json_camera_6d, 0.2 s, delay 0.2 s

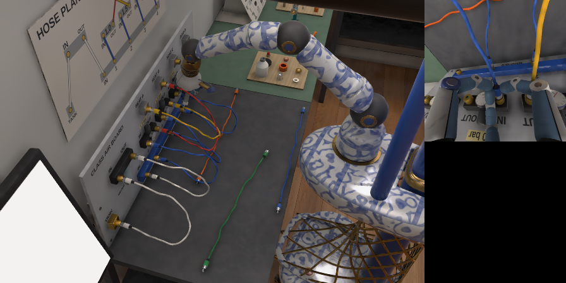R -95 -163 1611, -13 50 86, -87 36 -34, 12, tips 0 -14 130, 9 13 132, -12 -4 129. Base. Camera 2029, -1 -69 -72
{"arm": {"position": [-0.095, -0.163, 1.611], "rotation": [0.478, 0.789, -0.387, -0.868, 0.358, -0.344], "gripper": 0.012, "thumb": [0.000, -0.014, 0.130], "index": [0.009, 0.013, 0.132], "middle": [-0.012, -0.004, 0.129]}, "base": [0.000, 0.000, 0.000]}

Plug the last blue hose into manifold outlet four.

{"arm": {"position": [-0.063, -0.171, 1.590], "rotation": [0.478, 0.789, -0.387, -0.868, 0.358, -0.343], "gripper": 0.027, "thumb": [0.000, -0.021, 0.131], "index": [0.018, 0.012, 0.132], "middle": [-0.018, 0.009, 0.133]}, "base": [0.000, 0.000, 0.000]}
